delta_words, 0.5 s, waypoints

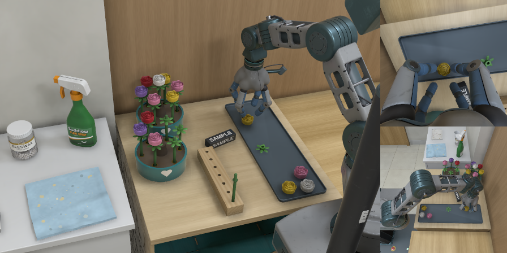R 210 988 1318, 0 100 0, -59 0 -81, 50, tips 0 -35 157, 34 0 157, 0 34 158, -35 0 158. Base. Camera 1059, 1 63 78, 100 -2 0

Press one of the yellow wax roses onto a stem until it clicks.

R right 1 down 41 near 2 tipaway 0 open 1t500500500i499500500m500499500r500500500 B500500500
